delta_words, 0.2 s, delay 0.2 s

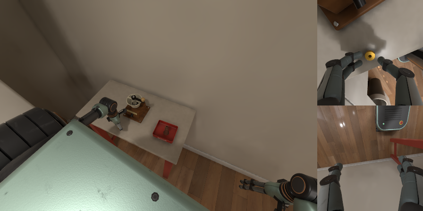R 430 679 30, 0 100 0, -85 0 52, 126, tips 0 -75 146, 12 74 147, -12 74 147. L -265 808 422, 0 100 0, 56 0 -83, 35, tips 0 26 145, 12 -26 146, -12 -26 146. Base. Head 32 54. Camera 848, 0 81 59, 100 0 0

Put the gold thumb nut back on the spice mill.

R right 0 L down 22 near 1 close 3t500499500i500502501m500501501 B500500500 E500500
